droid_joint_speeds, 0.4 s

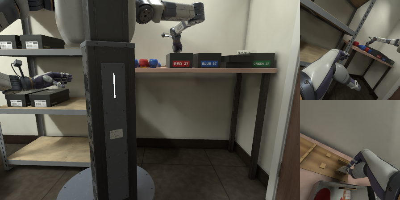R joints 42 96 -50 81 68 -48 42, 468 -735 905, 7 -7 -100, 72 -69 10, 0, tips 15 39 124, 16 54 126, 6 44 75, -10 40 67, -22 39 60. L joints -37 37 -4 115 131 -57 -46, 237 123 764, -30 -93 -23, -87 36 -34, 96, tips 15 12 123, 21 -106 124, 4 -106 125, -13 -107 122, -28 -104 102. Torso joints 602. Base. Camera -727 171 854, 85 -47 -21, -49 -87 0

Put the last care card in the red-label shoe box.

[0.09, 0.26, 0.08, 0.18, 0.17, -0.07, -0.11, 1.00, 0.002, 0.018, -0.006, 0.001, -0.017, -0.006, 0.000, 0.000, -0.008, 0.000, 0.000, -0.008, 0.002, 0.000, -0.005, -0.01, 0.00, 0.00, 0.00, 0.00, 0.00, -0.01, 0.00, 0.000, 0.000, 0.000, 0.000, 0.000, 0.000, 0.000, 0.000, 0.000, 0.000, 0.000, 0.000, 0.000, 0.000, 0.000, 0.000, 0.000, 0.000, 0.000]
